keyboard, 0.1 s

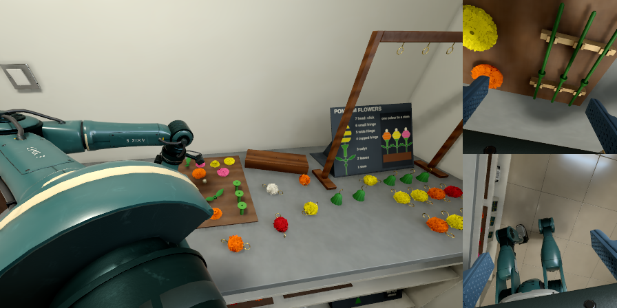R 380 121 -5, 0 100 0, 58 0 -82, 110. L -226 401 425, -40 92 -5, 12 0 -99, 110. Base. Head 55 32. Camera 495, 0 54 84, 100 0 0

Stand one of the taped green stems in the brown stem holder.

L> s1
